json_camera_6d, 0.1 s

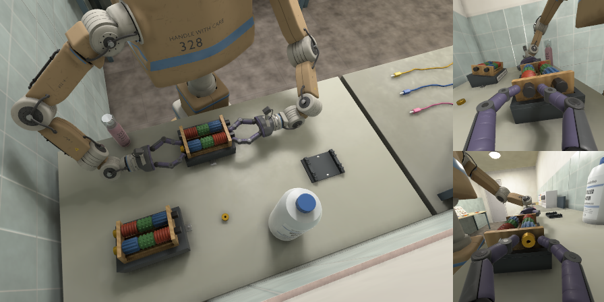R -164 -5 905, 95 -27 14, 30 91 -29, 31, tips 0 -24 146, 0 24 147. L 26 -60 931, -95 28 -14, -31 -78 54, 28, tips 0 23 146, 0 -22 147. Base. Camera 882, 0 -45 -90
{"right": {"position": [-0.164, -0.005, 0.905], "rotation": [0.045, -0.322, -0.946, 0.303, 0.906, -0.294], "gripper": 0.031, "thumb": [0.000, -0.024, 0.146], "index": [0.000, 0.024, 0.147]}, "left": {"position": [0.026, -0.060, 0.931], "rotation": [-0.044, -0.558, -0.829, -0.306, -0.782, 0.542], "gripper": 0.028, "thumb": [0.000, 0.023, 0.146], "index": [0.000, -0.022, 0.147]}, "base": [0.000, 0.000, 0.000]}

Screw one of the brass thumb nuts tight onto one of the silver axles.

{"right": {"position": [-0.164, -0.005, 0.905], "rotation": [-0.098, -0.704, -0.704, 0.289, 0.657, -0.697], "gripper": 0.029, "thumb": [0.000, -0.022, 0.147], "index": [0.000, 0.021, 0.147]}, "left": {"position": [0.026, -0.061, 0.932], "rotation": [0.104, -0.142, -0.984, -0.292, -0.950, 0.106], "gripper": 0.026, "thumb": [0.000, 0.020, 0.146], "index": [0.000, -0.020, 0.147]}, "base": [0.000, 0.000, 0.000]}
